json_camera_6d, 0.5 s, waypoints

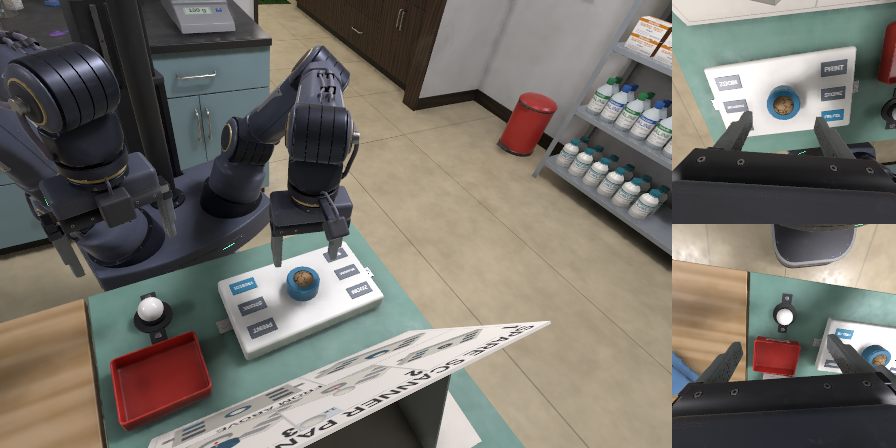R -284 29 525, -12 71 69, 74 -40 54, 110. L -49 49 627, -13 71 70, -95 11 -28, 80. Base. Camera 597, 12 -71 -69
{"right": {"position": [-0.284, 0.029, 0.525], "rotation": [-0.663, -0.580, 0.473, 0.738, -0.402, 0.542], "gripper": 0.110}, "left": {"position": [-0.049, 0.049, 0.627], "rotation": [0.276, 0.699, -0.660, -0.953, 0.107, -0.284], "gripper": 0.080}, "base": [0.000, 0.000, 0.000]}

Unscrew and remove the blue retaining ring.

{"right": {"position": [-0.284, 0.029, 0.525], "rotation": [-0.663, -0.580, 0.474, 0.738, -0.401, 0.542], "gripper": 0.110}, "left": {"position": [-0.057, 0.100, 0.677], "rotation": [0.300, 0.697, -0.652, -0.945, 0.124, -0.302], "gripper": 0.069}, "base": [0.000, 0.000, 0.000]}
